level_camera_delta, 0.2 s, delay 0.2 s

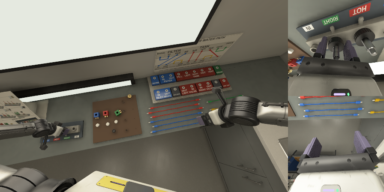R 307 505 93, -4 100 8, 94 1 33, 94. L -552 773 51, 0 100 0, -94 0 34, 48. Base. Head 12 69. Camera 837, 0 93 36, 100 0 0

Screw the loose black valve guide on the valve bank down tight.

R500500500 L500500500500399500500 B500500500
